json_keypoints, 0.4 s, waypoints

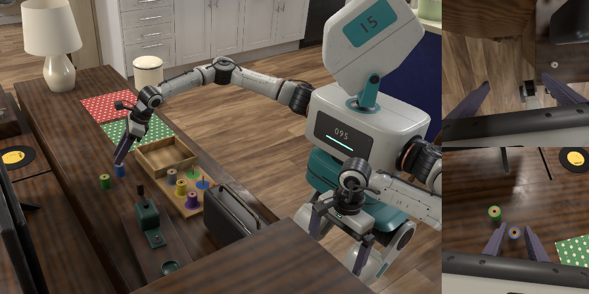R 629 -553 829, 46 -20 -87, -41 -91 -1, 44. L 400 215 872, 0 0 -100, 0 -100 0, 128. Base. Camera 1070 584 1659, -52 -65 -55, -79 61 3
{"right": {"points": [574.2, -529.5, 933.0, 642.3, -524.2, 829.3, 616.4, -582.5, 829.0]}, "left": {"points": [400.1, 215.0, 992.4, 400.2, 141.0, 872.4, 400.0, 289.0, 872.4]}, "base": [0.0, 0.0, 0.000]}

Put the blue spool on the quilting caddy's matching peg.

{"right": {"points": [573.5, -528.8, 884.8, 644.1, -518.3, 781.2, 613.3, -587.5, 780.9]}, "left": {"points": [400.0, 215.0, 992.5, 400.0, 140.9, 872.5, 399.8, 288.9, 872.5]}}
